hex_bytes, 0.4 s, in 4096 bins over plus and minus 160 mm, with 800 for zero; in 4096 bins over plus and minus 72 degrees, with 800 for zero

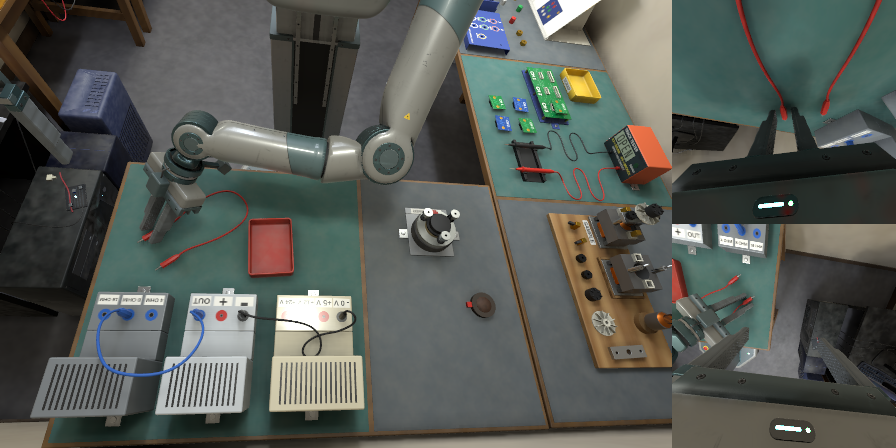R -435 489 330, 0 100 0, -100 0 -1, 128. L -297 705 298, -47 79 -40, 65 0 -76, 27. Base. Camera 722, 13 89 43, 99 -14 0

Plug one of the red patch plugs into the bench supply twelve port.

8008008008008008000007CB80F7B17F9800818FF3800800800
